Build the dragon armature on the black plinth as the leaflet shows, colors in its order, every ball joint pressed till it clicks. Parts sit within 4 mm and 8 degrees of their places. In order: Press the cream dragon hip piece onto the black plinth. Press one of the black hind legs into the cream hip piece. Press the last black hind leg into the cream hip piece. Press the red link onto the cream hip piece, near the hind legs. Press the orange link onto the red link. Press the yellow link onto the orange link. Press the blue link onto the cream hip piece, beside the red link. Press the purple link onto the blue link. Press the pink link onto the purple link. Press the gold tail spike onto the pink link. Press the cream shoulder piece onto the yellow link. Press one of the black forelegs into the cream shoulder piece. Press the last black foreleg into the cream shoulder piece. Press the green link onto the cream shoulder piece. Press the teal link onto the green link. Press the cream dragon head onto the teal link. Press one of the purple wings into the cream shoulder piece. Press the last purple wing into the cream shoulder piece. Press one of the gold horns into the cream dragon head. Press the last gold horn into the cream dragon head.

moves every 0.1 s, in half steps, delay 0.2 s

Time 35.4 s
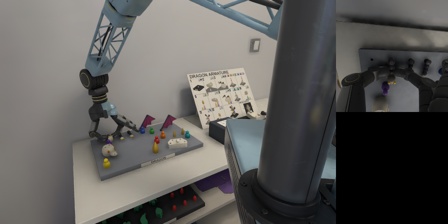C520 R431594434507600504587492548007t500482659i530624657m500512661r470625657e497453375

R500500500t500506496i500496504m500490493r500496503
R500496500t500511494i500493506m500486490r500492506
R500492500t500511493i500493506m500484489r500493506
R500486500t500512493i500492506m500482489r500492506
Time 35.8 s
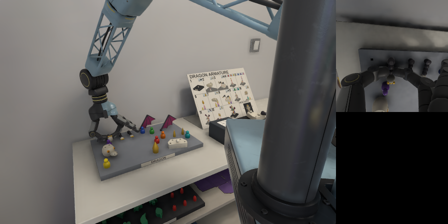C520 R431594434507600504587492548006t500482658i530621660m500512661r470620661e497453375

R502480499i500492506r500492506
R502476499i500492506r500492506
R502474499i500492505r500492505
R500478500t500512493i500492505r500492505
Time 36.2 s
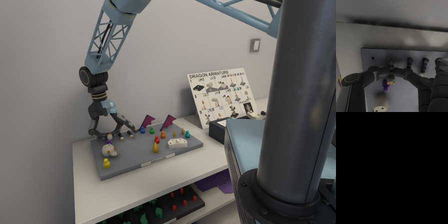C520 R431590434507600504587493548006t500482658i530612667m500512661r470611668e497451374

R500484500i500493504r500494504
R500492500i500493504r500494503
hold
hold
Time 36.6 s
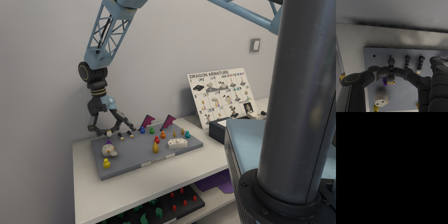C520 R431587434507600504587493548006t500482659i530603673m500512661r470603673e498449373

Ri500497501r500496501
hold
Ri500497501r500496502
Ri500497501
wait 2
R513482500
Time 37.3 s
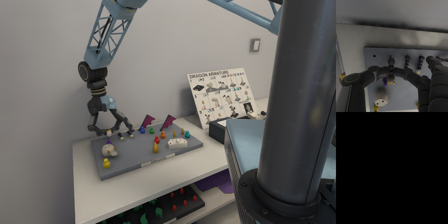C520 R431587434507600504587492548006t500482659i530595676m500512661r470595676e498449373

R528464503
R560450509500502500500
R587452512
R605460515
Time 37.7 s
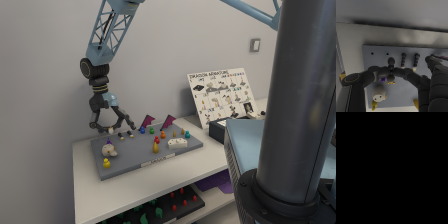C520 R436581435507600504588492548006t500482659i530595676m500512661r470595676e502443372

R613466514
R615472513e567444504
R617476515e568448506
R617478515e565454505
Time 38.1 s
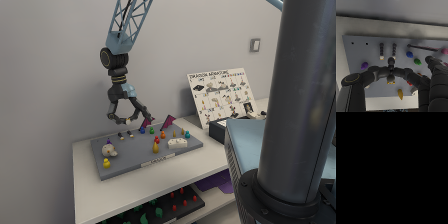C520 R458575438506600504588493547006t500482659i530595676m500512661r470595676e515430373

R617480515e562458502
R617484515e562462502
R618486517
R617486515
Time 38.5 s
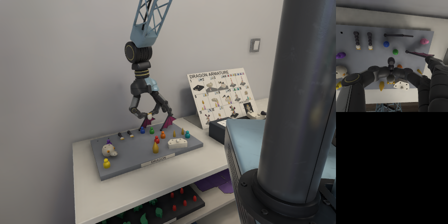C520 R481571442506600504588493547006t500482659i530595676m500512661r470595676e528421373

R617486515
R617490515499498498500
R618492517
R618492517
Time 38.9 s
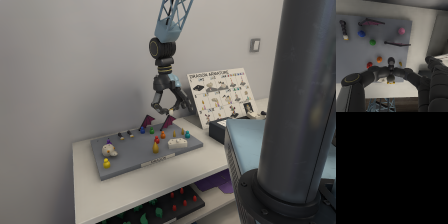C520 R505568445506600504588493548006t500482659i530595676m500512661r470595676e541415374

R619492514
R619494514
R618496517
R618498517
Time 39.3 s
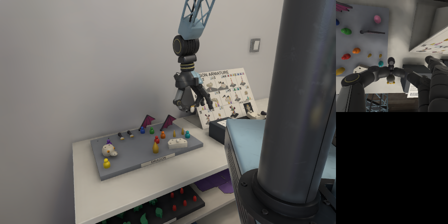C520 R529567449507600504587492548006t500482659i530595676m500512661r470595676e552411375

R619498514
R619498514
R619500514e561496511
R617504515e562498515
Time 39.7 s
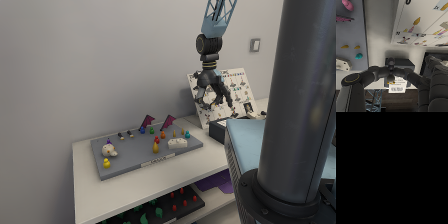C520 R552567452507600504587492548006t500482659i530595676m500512661r470595676e563409377

R617506515
R618508517
R618510517
R617514515
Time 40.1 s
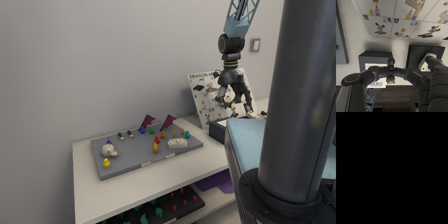C520 R576568456507600504587492548006t500482659i530595676m500512661r470595676e576409380

R617518513
R608526512
R593532512
R565536509
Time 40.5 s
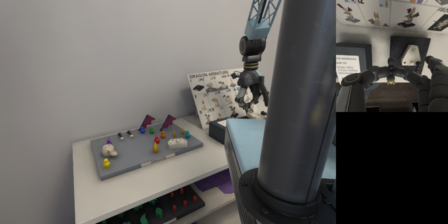C520 R599571459507600504587492548006t500482659i530595676m500512661r470595676e587412384

R537532504
R515520501
R503508501
hold
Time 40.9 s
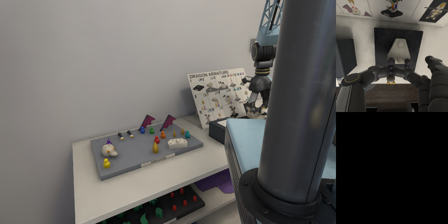C520 R609578460507600504587492548006t500482659i530595676m500512661r470595676e592416389

hold
hold
hold
hold
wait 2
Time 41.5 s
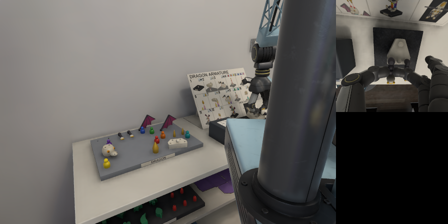C520 R608578461507600504587492548006t500482659i530595676m500512661r470595676e592417389

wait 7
R503498490
R508498480
R509504482
R504514492
R500516500
R500514500
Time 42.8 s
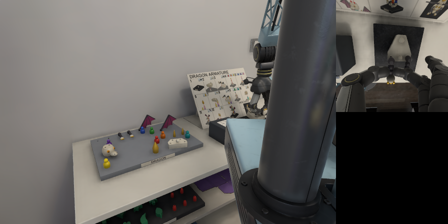C520 R610578458507600504587492548006t500482659i530595676m500512661r470595676e593416389

R500508500
R500508500
hold
R500502500
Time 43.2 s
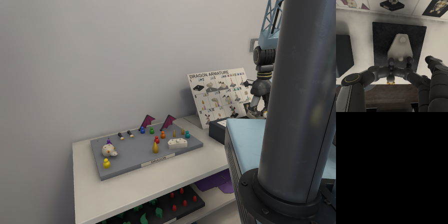C520 R609581458507600504587492548006t500482658i530595676m500512661r470595676e593417390

R500500500
hold
hold
R500504500
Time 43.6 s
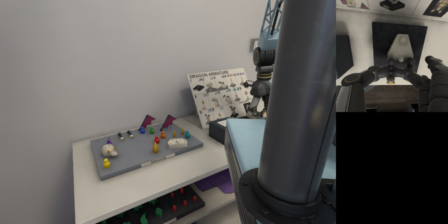C520 R609581458507600504587492548006t500482658i530595676m500512661r470595676e593418390

R500510500
R500510500
R500506500t500509495m500486492
Rt500503498m500495497
